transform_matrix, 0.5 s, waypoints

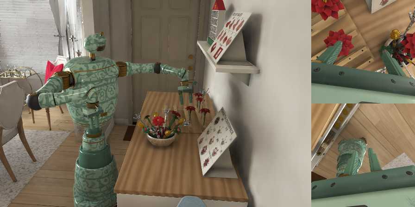R 393 -241 1046, 0 1 -100, 7 -100 -1, 25. L 540 459 1055, 30 -12 -95, -4 -99 12, 98. Base. Camera 1546 -982 1691, -63 69 -35, 73 68 2
right matrix: 0.997 0.072 0.000 0.393 0.071 -0.997 0.009 -0.241 0.001 -0.009 -1.000 1.046; gripper: 0.025
left matrix: 0.955 -0.038 0.295 0.540 -0.001 -0.993 -0.122 0.459 0.298 0.116 -0.948 1.055; gripper: 0.098
base: 0.000 0.000 0.000

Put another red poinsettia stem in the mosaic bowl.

right matrix: 0.997 0.074 0.001 0.393 0.074 -0.997 0.007 -0.241 0.001 -0.007 -1.000 1.046
left matrix: 0.954 -0.054 0.295 0.519 -0.056 -0.998 -0.002 0.517 0.295 -0.015 -0.955 1.043; gripper: 0.100
